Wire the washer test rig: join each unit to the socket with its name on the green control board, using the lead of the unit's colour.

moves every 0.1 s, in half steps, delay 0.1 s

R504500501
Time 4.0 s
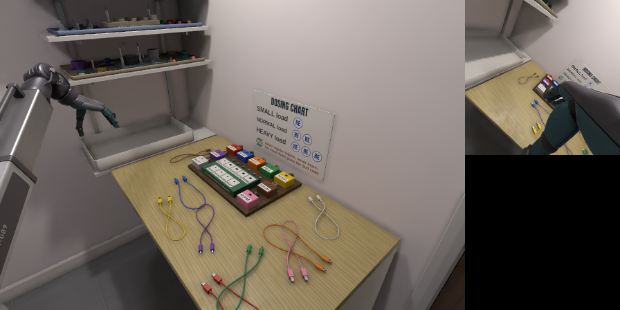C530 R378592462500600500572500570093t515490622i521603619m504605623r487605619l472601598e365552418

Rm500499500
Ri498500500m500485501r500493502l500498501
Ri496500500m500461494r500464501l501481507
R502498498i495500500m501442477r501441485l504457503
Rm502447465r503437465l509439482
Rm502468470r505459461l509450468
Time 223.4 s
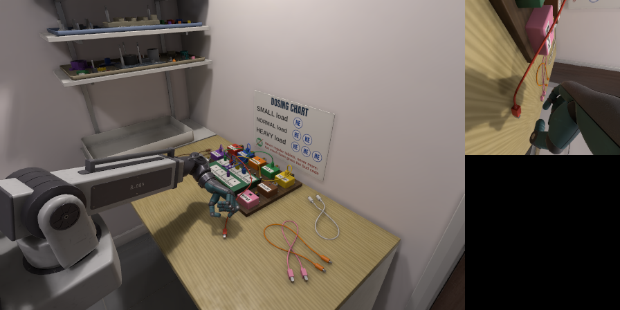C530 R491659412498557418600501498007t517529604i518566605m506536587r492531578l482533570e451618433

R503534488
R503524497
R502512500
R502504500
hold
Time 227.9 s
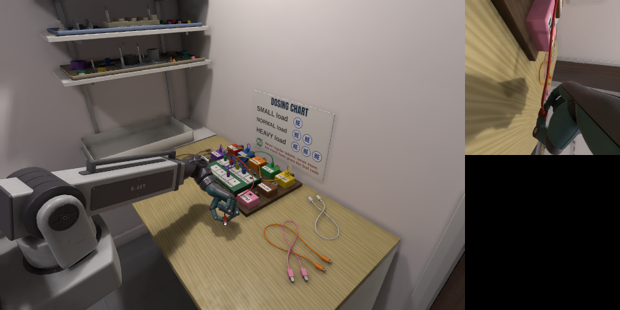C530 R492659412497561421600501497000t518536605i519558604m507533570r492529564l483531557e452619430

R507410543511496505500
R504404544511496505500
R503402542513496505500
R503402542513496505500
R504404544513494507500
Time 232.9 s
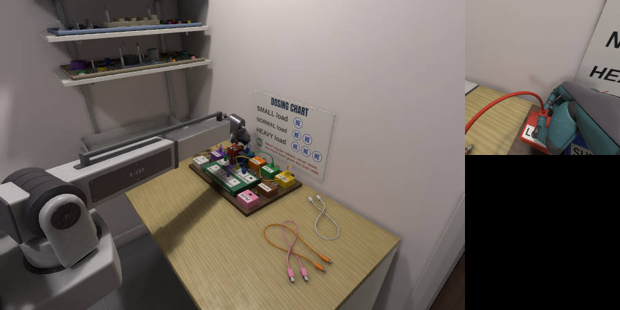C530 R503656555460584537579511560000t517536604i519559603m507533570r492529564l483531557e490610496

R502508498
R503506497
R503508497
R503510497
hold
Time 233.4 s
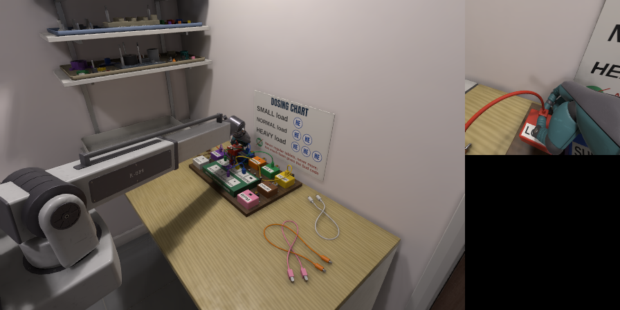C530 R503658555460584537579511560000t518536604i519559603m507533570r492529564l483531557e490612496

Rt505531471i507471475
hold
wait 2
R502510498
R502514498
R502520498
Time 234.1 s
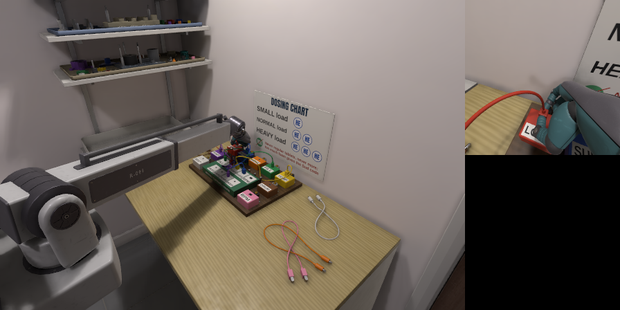C530 R503658555460584537579511560000t518537604i519559603m507533570r492529564l483531557e490612496

R502522498
R502524498
R502526498
Rt505531473i508471471
R502520500
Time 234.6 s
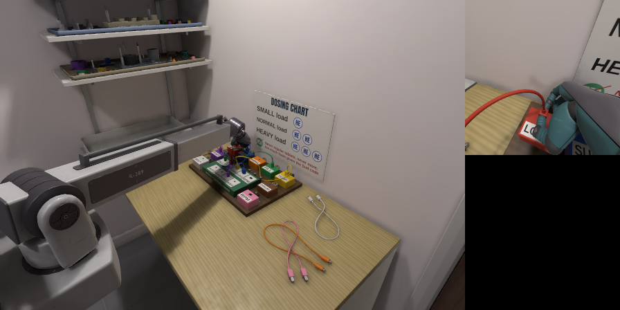C530 R503660555460584537579510560000t518536603i520559603m507533570r492529564l483531557e490614496

R502510500
R502504498
R502504498500500500500
hold
R502504498
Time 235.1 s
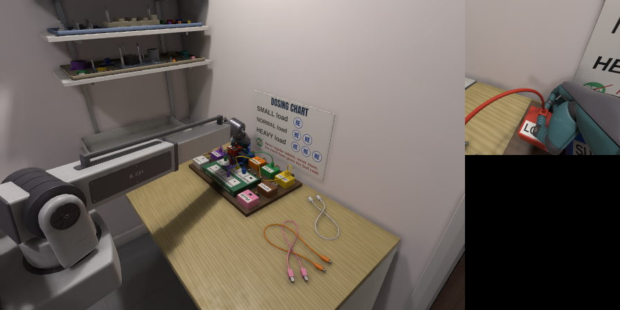C530 R503660555460584536579511561000t518537604i519559603m507533570r492529564l483531557e490614496

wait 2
Rt502518488i504482488r500500499
Rt500499500i501500500r500500499
Ri500501500r499500500
Rt500499500r499500500
Ri499501500r500500499
Rt500499500r500500499
Rt499495500i499504501m500500501r501500500l500500501
Rt499492501i499506502m500500503r500500503l500501504
Ri499506502m500502511r500502509l500500506
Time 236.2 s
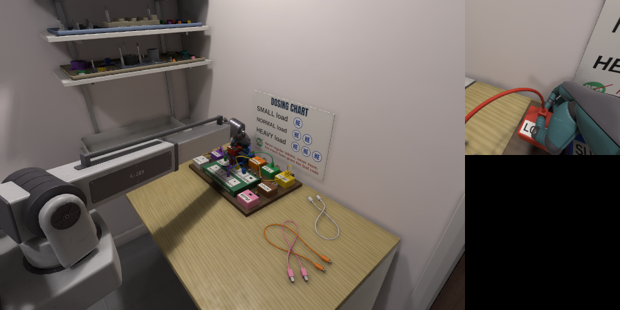C530 R503661555460584536579511561000t518533604i518563604m507533570r492529565l482531557e490614496

Rt500497500i500502501m500501507l500500510
R505498497t500500499m500502511r499501506l500500506
R508494494t500501499m500502507r499501506l500501506
R511488486i500499500m499502507r500501503l500501504
R515478479r500501503
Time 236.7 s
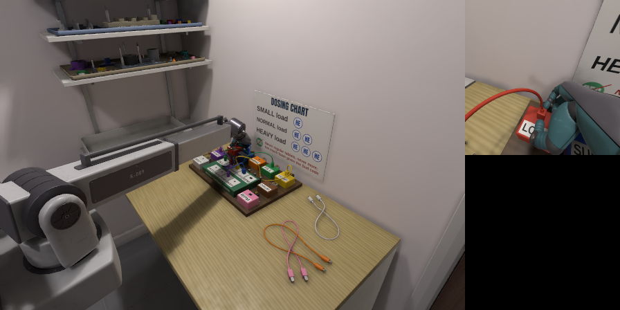C530 R504660554460584536579511561008t518528604i518567605m507535583r491530576l482532567e490614496

R513464470m500501503l500501502
R508448467l500501502
R502438464500502500500m500501501
R501438461500504500500
R506446456500512502500l500500501
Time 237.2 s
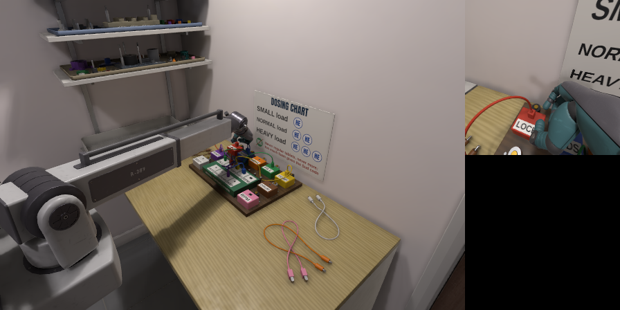C530 R505649546461584537579511560008t518529604i518566605m506536587r491531578l482533570e491605489

R514460448498520502500
R520472441498528502500
R523482434496534501500
R526488432496536501500
R528490433496536501500
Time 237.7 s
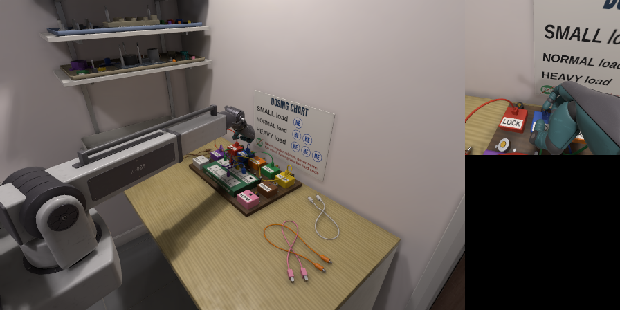C530 R509640531469585543591513540008t518529604i518566605m506536587r491531578l482532570e487596476

R528490431496538501500
R528490431496538501500
R526492430496538501500
R526494432496536501500
R528496433494536501500
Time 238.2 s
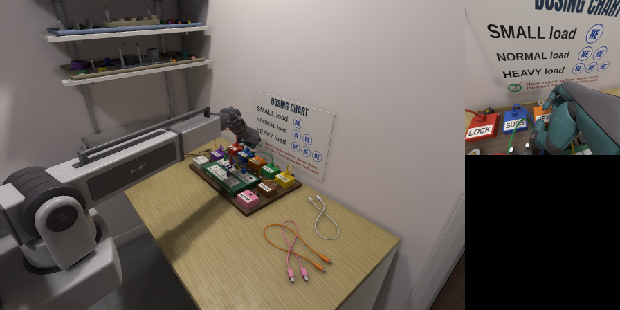C530 R516637513484586549599515507008t518529604i518566605m506536587r491531578l482532570e483592465

R528498433494538501500
R528502433496538501500
R526504432496538501500
R528506433494538501500
R527508434494536501500
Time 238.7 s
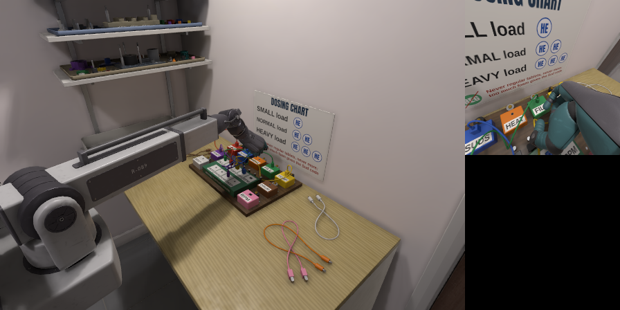C530 R523637495499587549595515474008t518529604i518566605m506536587r491531578l482532570e481591456

R527512434496536501500
R525514434496538501500
R528516433496538501500
R528516433494538501500
R527516434494538501500
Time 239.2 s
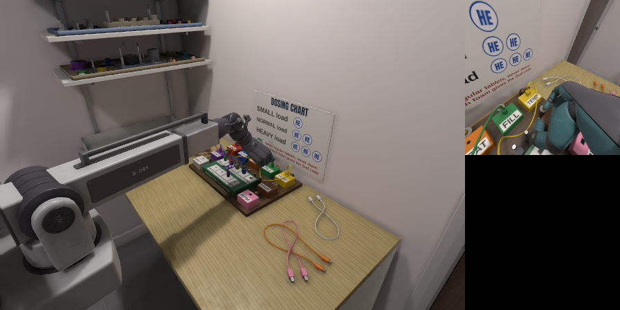C530 R530640477514589544581515443008t518529604i518566605m506536587r491531578l482532570e482592450

R527514434496538501500
R527514434496538501500
R527516434496536501500
R527516434495536503500
R529516435495538503500
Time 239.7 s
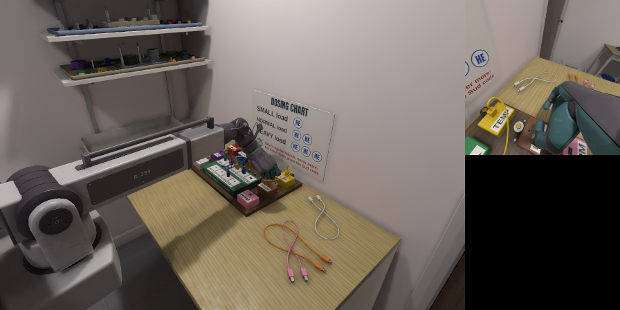C530 R537644459526590534558513419008t518529604i518566605m506536587r491531578l482532570e487595446

R529516437494538501500
R527516436494536501500
R527514434496536501500
R529514435496538501500
R529516437496538501500
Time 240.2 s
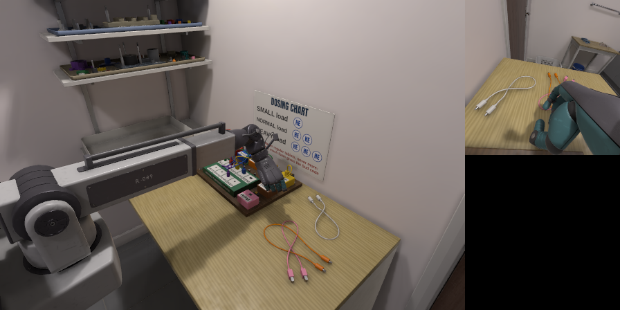C530 R544648441534592520527511404008t518529604i518566605m506536587r491531578l482532570e496599441

R529516437496538501500
R527516436495536503500
R529516435495536503500
R529514435496536501500
R529514435494538501500
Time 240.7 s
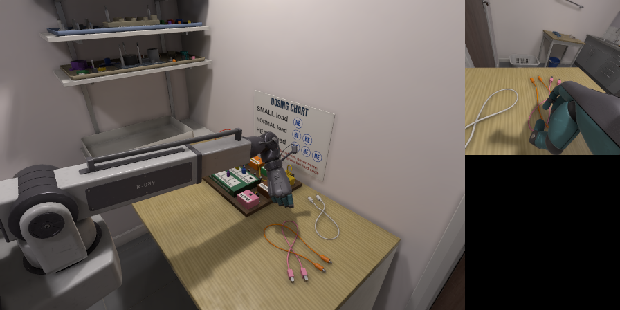C530 R551652424537593505494508400008t518529604i518566605m506536587r491531578l482532570e509602436

R529514435494538501500
R529516437496536501500
R529516437496536501500
R529516435496538501500
R529514435496538501500
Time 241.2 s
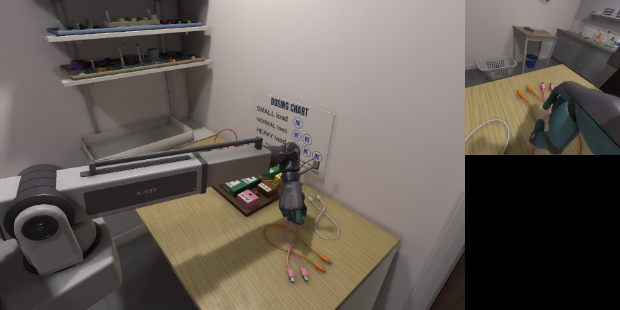C530 R558656406535593489461504408008t518529604i518566605m506536587r491531578l482532570e525607427

R529514435496536501500
R528516439496534501500
R527520445496532501500
R520526455498526502500
R512534474498516502500
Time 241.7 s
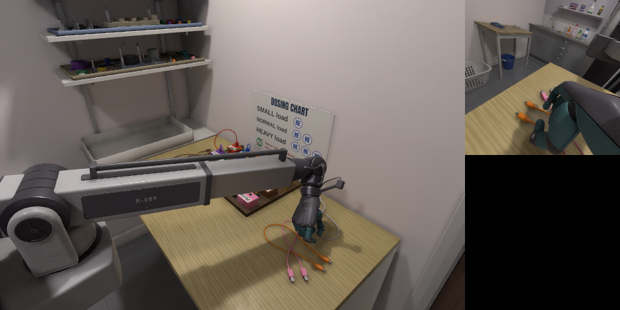C530 R565661389529593476434501425008t518529604i518566605m506536587r491531578l482532570e542612416

R507536487
R503530497500502500500
R500518500
R500508500
hold
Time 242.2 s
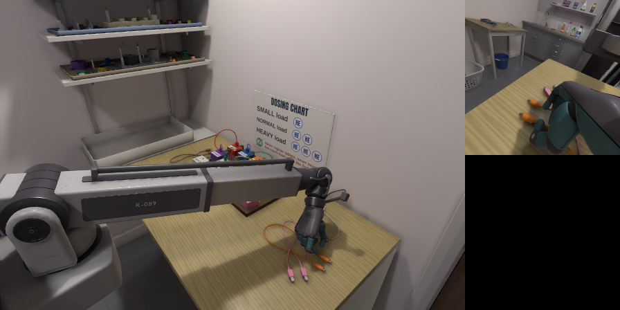C530 R566668386527593474430500428008t518529604i518566605m506536587r491531578l482532570e546618413

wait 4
R500500502
hold
hold
hold
R507504497
R514510491
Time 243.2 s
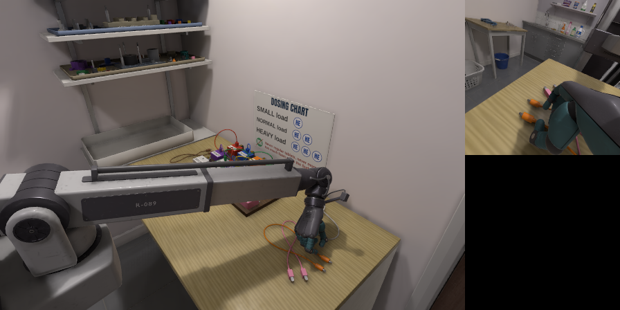C530 R566668386527593474430500428008t518529604i518566605m506536587r491531578l482532570e546619413

R522518485
R522524483
R515526489
R507524495502500500500
R502518498
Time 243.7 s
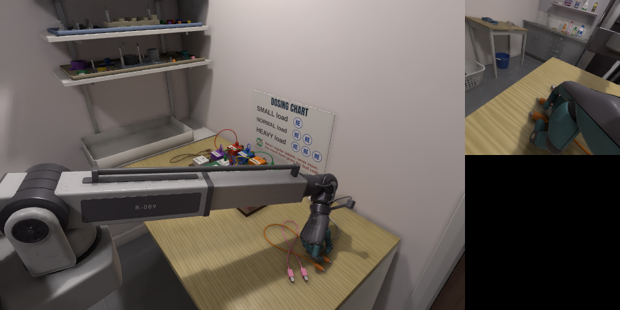C530 R570673383527593474430500428008t518529604i518566605m506536587r491531578l482532570e550623410

R502512500
hold
R500504502
Rt500504500i500497500
Rt500505500i500496500
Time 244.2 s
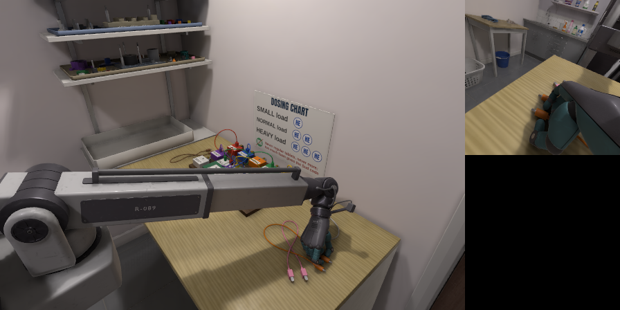C530 R570675383527593474430500428008t518529604i518566605m506536587r491531578l482532570e551625410

Ri500496500
R502502500i500496500
Rt499502500i500496499
Ri500495499
Rt499503500i500498500
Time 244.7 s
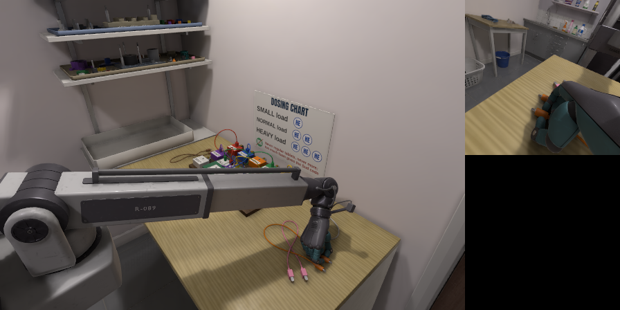C530 R570675383527593475430500428000t518533604i518561604m506536587r491531578l482532570e551625410

Rt500502498i501496498r500500499l501500500
Rt501511494i502489493m500499496r500499496l501499497
Rt502518489i504482487m500498496
R500498502t501515492i503486491m500498496r500499496l502499496
R500494502t501512494i502489494m500498496r500499496l502500496
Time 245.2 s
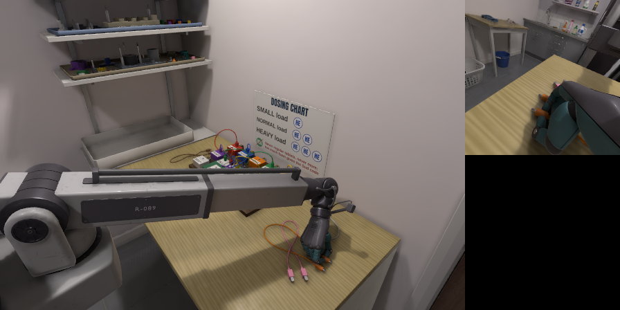C530 R570676383527593475430501428000t518535603i519558603m506535584r492531576l482532568e551625410

R502490500t501510495i502492496m500498496r500499496l502500496
R502482500t501510494m500499496r500499496l501499496
R500472500m501499496r500499496l501499496
R500464500m501499496r500499496l500499496
R500464500t502510493m501499496r500499496
